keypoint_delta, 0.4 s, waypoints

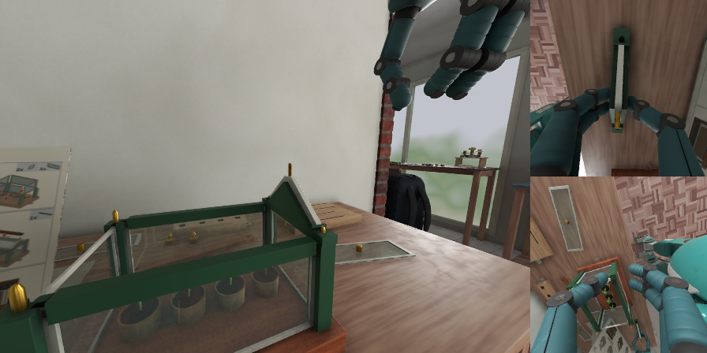R 158 -64 189, -1 100 0, 13 0 -99, 28, tips 0 -23 145, 12 22 147, -12 22 147. L -407 201 5, 0 100 -1, -33 1 94, 16, tips 0 17 145, 12 -16 146, -12 -16 146. Base. Head -22 8. Camera 248, 0 14 99, 100 0 0

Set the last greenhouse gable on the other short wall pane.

R500500500499500505500500496t500500500i500500500m500500500 L500497501505500486495500514t500473486i500522490m500522490 B500500500
